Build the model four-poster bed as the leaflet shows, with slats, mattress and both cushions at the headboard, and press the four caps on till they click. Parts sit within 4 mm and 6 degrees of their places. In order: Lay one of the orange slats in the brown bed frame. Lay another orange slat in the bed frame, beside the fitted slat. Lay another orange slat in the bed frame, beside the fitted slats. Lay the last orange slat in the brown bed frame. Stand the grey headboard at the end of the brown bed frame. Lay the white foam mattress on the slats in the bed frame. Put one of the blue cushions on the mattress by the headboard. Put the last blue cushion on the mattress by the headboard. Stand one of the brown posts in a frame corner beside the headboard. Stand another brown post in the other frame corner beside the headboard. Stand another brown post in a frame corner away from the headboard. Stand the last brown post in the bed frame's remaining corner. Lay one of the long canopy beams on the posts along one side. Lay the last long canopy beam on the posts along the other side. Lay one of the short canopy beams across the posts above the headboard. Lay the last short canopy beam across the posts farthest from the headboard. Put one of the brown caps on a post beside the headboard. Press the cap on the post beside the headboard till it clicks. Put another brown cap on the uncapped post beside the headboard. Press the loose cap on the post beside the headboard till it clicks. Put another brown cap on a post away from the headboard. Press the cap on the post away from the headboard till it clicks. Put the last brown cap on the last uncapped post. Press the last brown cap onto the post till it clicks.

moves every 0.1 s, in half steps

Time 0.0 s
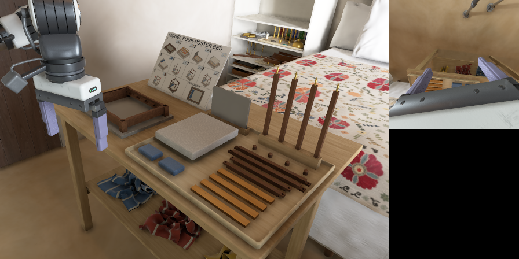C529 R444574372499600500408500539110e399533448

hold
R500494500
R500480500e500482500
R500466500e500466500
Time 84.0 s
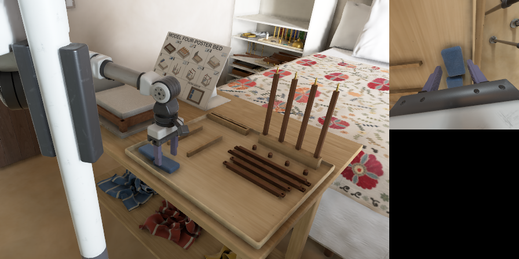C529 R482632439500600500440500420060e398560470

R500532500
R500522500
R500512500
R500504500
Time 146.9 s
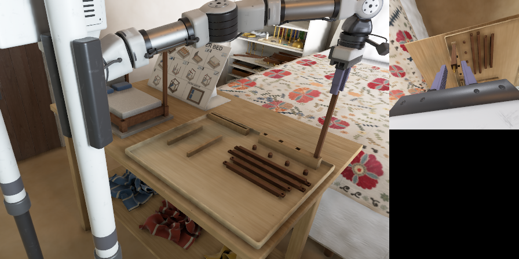C529 R604574448499600501431500428034e515526445

R500564500
R500550500
R500534500
R500524502
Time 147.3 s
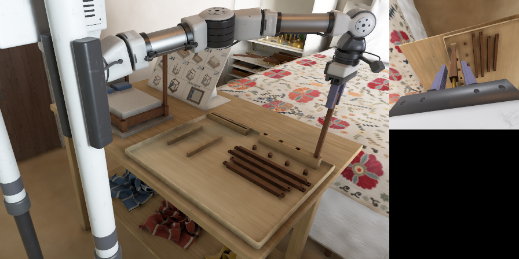C529 R603583448499600500431500427034e514531449

hold
R500504500
hold
R500500500500502500472
hold
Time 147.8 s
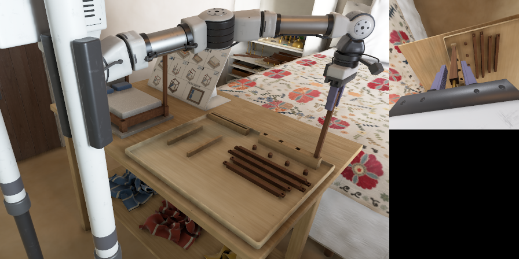C529 R604584449499600500431500428034e514532449

R500500500500500500500
hold
hold
hold
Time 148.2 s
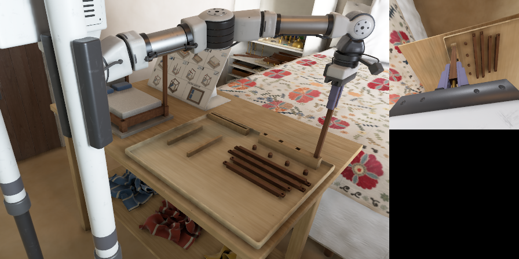C529 R604584449499600500431500428014e514532449

hold
hold
R500470500
R500438500
R498404500
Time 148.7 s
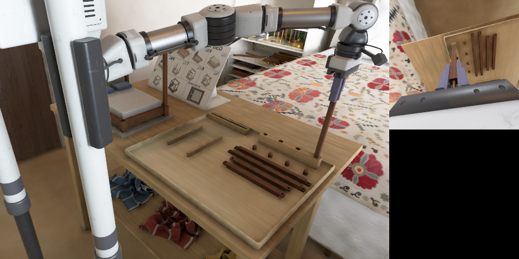C529 R604579449499600500431499428013e514529448

R488394501
R460412508
R429446518
R399476528
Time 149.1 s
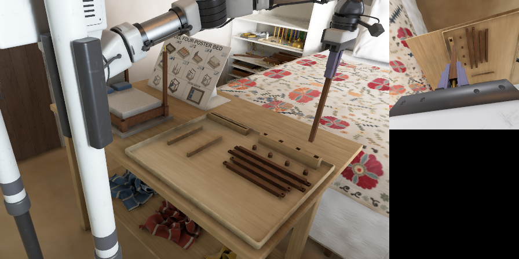C529 R594561451500600501431500428013e508520453

R380492531
R370498531
R366500533
R366500533e374476569
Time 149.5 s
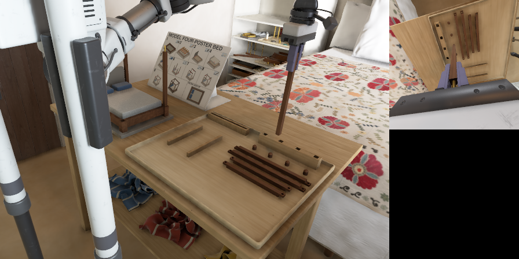C529 R571560457500600501431501428013e483514474

R368500533
R368498531
R368500531
R368500533
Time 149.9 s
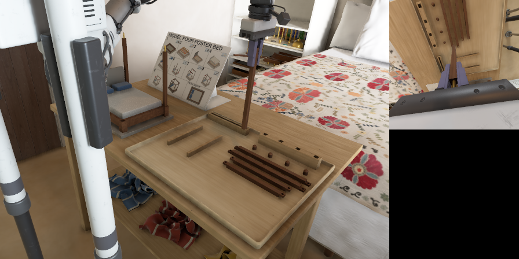C529 R541559464500600501431500428013e456511484

R368500531
R368498531
R368498533
R368500533
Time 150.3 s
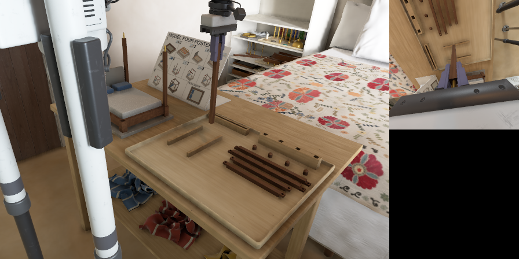C529 R514558471500600500431500428013e429512486

R368500531
R368498531
R368498533
R370498533
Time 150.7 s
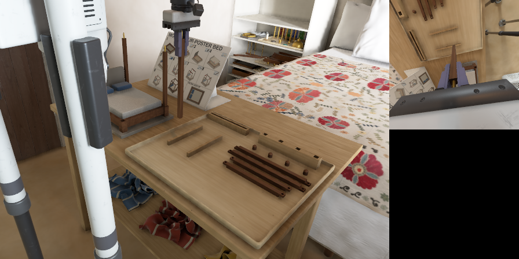C529 R487558477500600500431500428013e401517481

R370498533500500502500e376512431
R368498531e381504416
R368498531e388494402
R370498531e400502401
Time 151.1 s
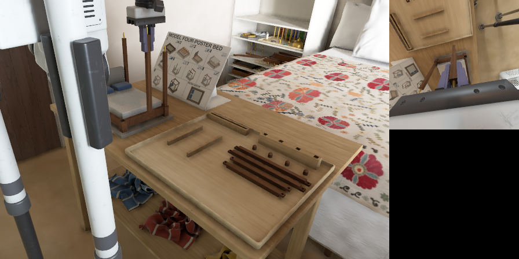C529 R460558484500600500431500428013e377520465

R372500533e414494395
R385512528e433506410
R407530523e450522433
R445544513e468534466
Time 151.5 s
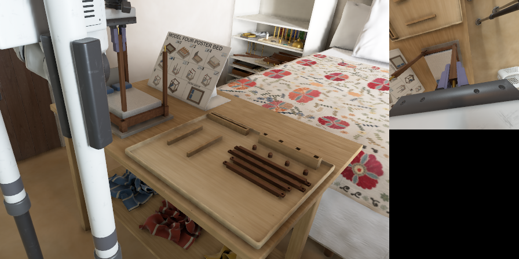C529 R440560488500600500431500428013e362522446

R476548507
R496536502
R502522500
R502510500
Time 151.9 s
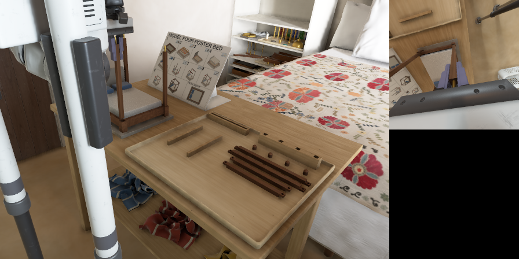C529 R437568489500600500431500428013e360526445

hold
hold
hold
R502506500
R502514500
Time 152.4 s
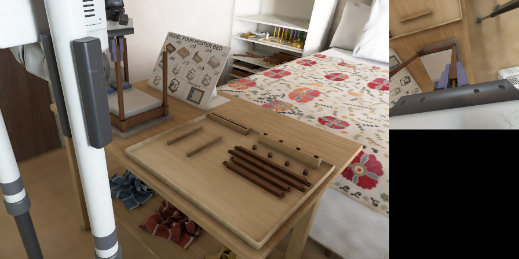C529 R437569489500600500431500428013e360527445

R502518500
R500516500
hold
hold
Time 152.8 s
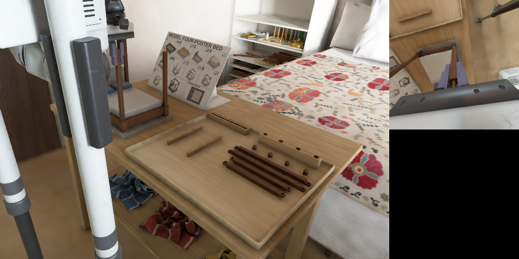C529 R437572489500600500431500428013e359528445

R500500500
hold
R500502500
R500516500
R500530500
R500538502500498500500
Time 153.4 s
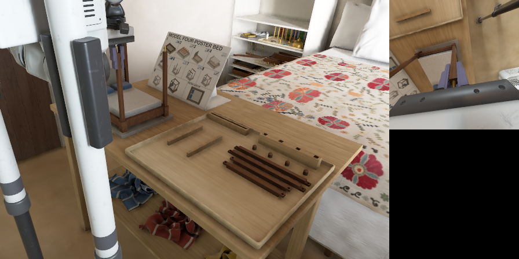C529 R437576489500600500431500428013e359530445

R500538502
R500530502
R500520500
R500510500
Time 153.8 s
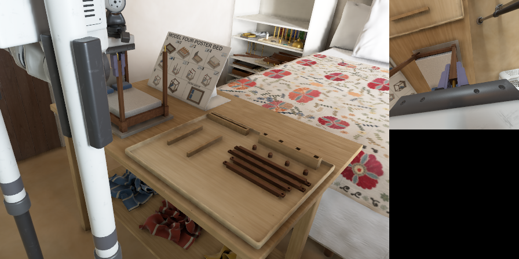C529 R437581490500600500431500427013e359533446

hold
hold
R500500500500500500521
hold
hold
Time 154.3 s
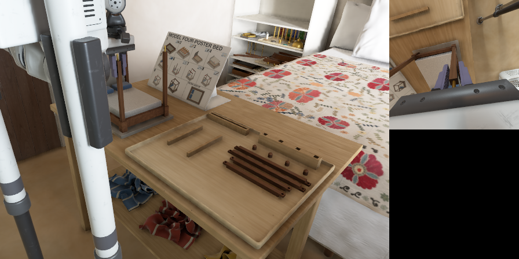C529 R437582489500600500431500427030e359533446

hold
hold
hold
R500472500
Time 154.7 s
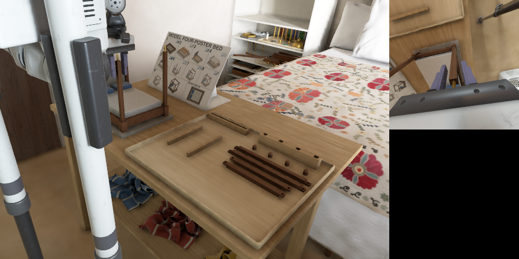C529 R437582489500600500431500427034e359533446

R500440500
R500406500
R506392498
R535412486
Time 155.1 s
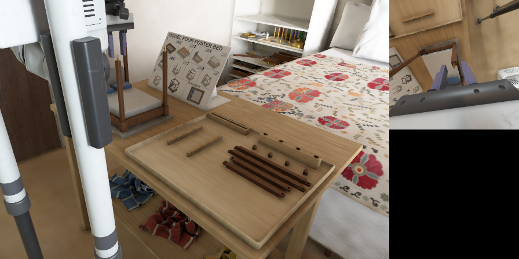C529 R437565489500600500431500427034e360525446

R571452472500500500494
R598498463e551456551
R610530458
R614548456
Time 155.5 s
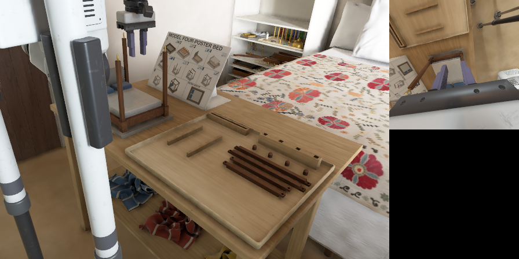C529 R455561483499600500432500427032e370516455

R614552454e579500584
R614552456e589516591
R616554456e601512587
R616552456e613524586
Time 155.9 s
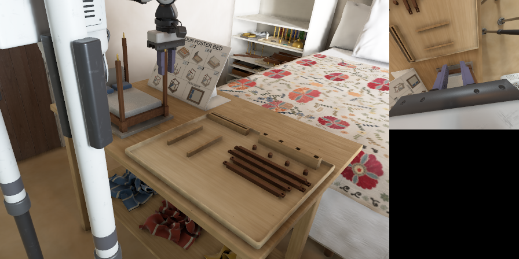C529 R482573472499600500432499427028e389516473

R616552456e623530579
R616552456e628522565
R614552456
R614550456
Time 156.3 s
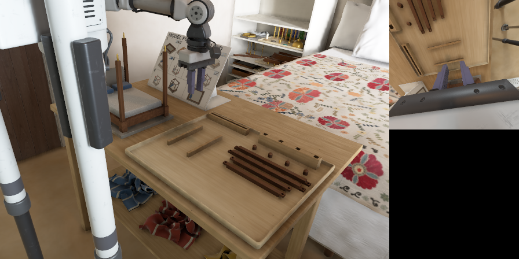C529 R505584463499600500432499427028e415520487

R616550456
R616552458
R616552456
R616552456
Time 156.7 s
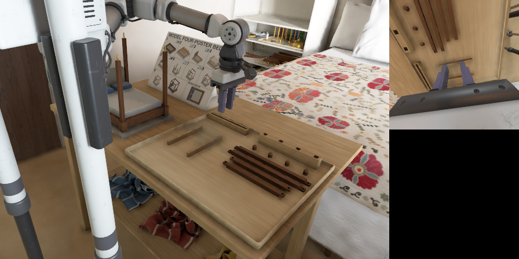C529 R529594454498600500432499427028e444523490

R616552458
R616552458500502496500
R616552458
R616552456500500498500
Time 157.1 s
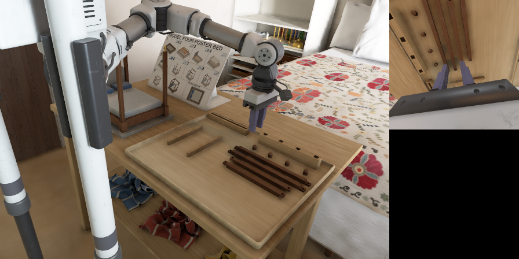C529 R552605445499600500431499428028e470529486

R616552456
R614550458
R606548462
R583538471
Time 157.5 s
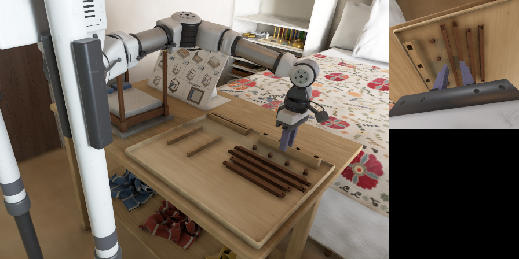C529 R575615436499600500431499427028e492538475

R555526481
R532514492
R518508497
R508504500
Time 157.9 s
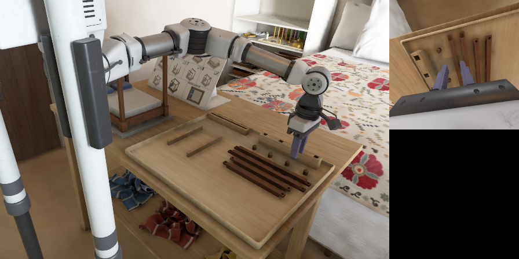C529 R580618434499600500431500427028e499541469

hold
R500500500
hold
R500504500
R500520500
R500542500
